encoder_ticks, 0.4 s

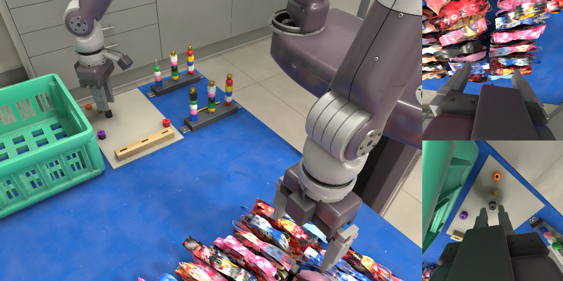R joints 27 46 31 63 -1 42 16, 488 -406 51, -1 0 -100, -67 -74 1, 26. L joints -2 17 30 113 0 19 2, 373 179 107, 0 0 -100, 0 -100 0, 94. Torso joints 769. Base. Camera 650 329 566, -41 -61 -68, -83 56 0
2353,2567,2397,2760,2042,2523,2230,26,2028,2245,2395,3331,2048,2268,2067,94,769,0,0,2048

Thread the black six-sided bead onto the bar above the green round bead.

2355,2572,2401,2759,2049,2510,2242,26,2028,2246,2394,3330,2048,2269,2068,94,769,0,0,2048
